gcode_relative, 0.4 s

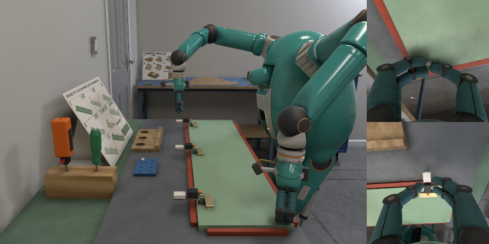R 490 -119 116, -1 -1 -100, -1 -100 1, 18, tips 0 -18 145, 12 17 147, -12 17 147. L 243 656 37, 2 5 -100, -35 -94 -5, 3, tips 0 12 130, 12 -11 131, -12 -6 130. Base. Camera 498 1316 461, -2 -96 -27, -100 2 1

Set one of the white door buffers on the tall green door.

T1 G91 G1 X0.0 Y0.0 Z0.0 A0.0 B0.0 C0.0 S18.8
T2 G91 G1 X0.0 Y0.0 Z0.0 A0.0 B0.0 C0.0 S9.5
T2 M100 (thumb) 0.0 6.4 1.9
T2 M100 (index) 0.0 -8.4 2.0
T2 M100 (middle) 0.0 -3.7 0.0
